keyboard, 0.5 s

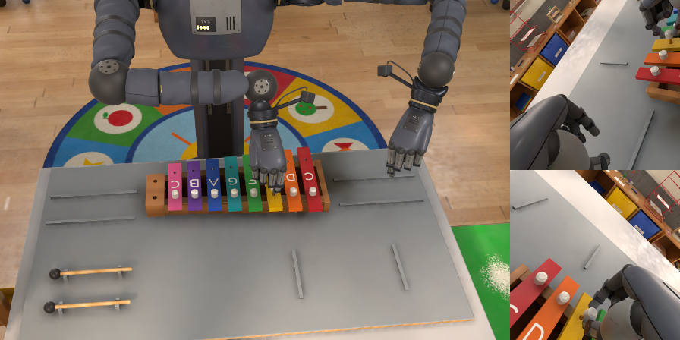R 52 1011 964, 0 100 0, 18 0 -98, 3, tips 15 34 124, 16 60 125, 7 45 63, -10 42 56, -22 42 51. L 316 964 980, 0 100 0, 49 0 87, 14, tips 15 -27 124, 15 -68 126, 6 -43 74, -10 -40 66, -22 -39 59. Camera 1104, 1 71 71, 100 -1 0

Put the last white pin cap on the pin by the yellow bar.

R> d1 f8 w1 x3
